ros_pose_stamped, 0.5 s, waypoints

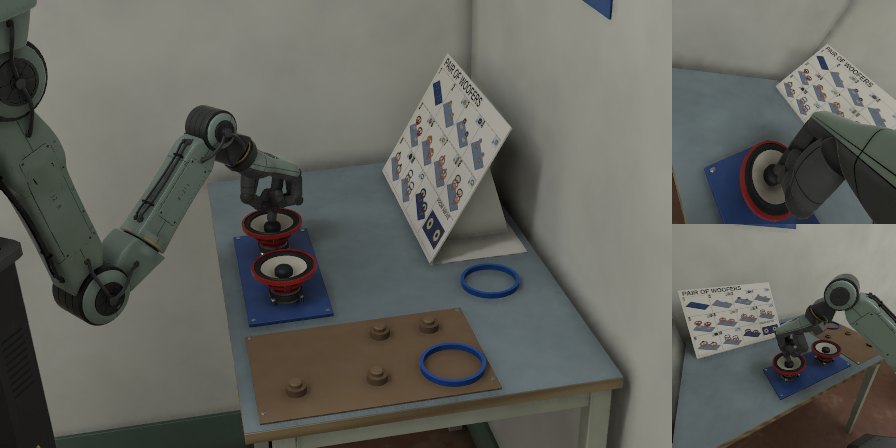R 563 -148 82, 2 0 -100, 90 -44 2, 0, tips 27 53 96, 24 54 148, 8 52 90, -13 48 80. Base. Camera -947 -1022 999, 79 39 -48, 42 -91 -5
pose: {position: {x: 0.5634, y: -0.1477, z: 0.0819}, orientation: {x: 0.848, y: 0.530, z: 0.009, w: 0.008}}
gripper: {position: 0.0000}
thumb: {thumb_x: 0.0272, thumb_y: 0.0529, thumb_z: 0.0964}
index: {index_x: 0.0237, index_y: 0.0543, index_z: 0.1478}
middle: {middle_x: 0.0082, middle_y: 0.0523, middle_z: 0.0897}
ring: {ring_x: -0.0135, ring_y: 0.0484, ring_z: 0.0802}
base: {forward: 0.0000, left: 0.0000, turn_left: 0.000}

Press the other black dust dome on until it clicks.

pose: {position: {x: 0.5610, y: -0.1463, z: 0.0630}, orientation: {x: 0.848, y: 0.531, z: 0.000, w: 0.000}}
thumb: {thumb_x: 0.0272, thumb_y: 0.0531, thumb_z: 0.0962}
index: {index_x: 0.0229, index_y: 0.0594, index_z: 0.1494}
middle: {middle_x: 0.0082, middle_y: 0.0523, middle_z: 0.0896}
ring: {ring_x: -0.0135, ring_y: 0.0484, ring_z: 0.0801}
base: {forward: 0.0003, left: 0.0000, turn_left: 0.000}
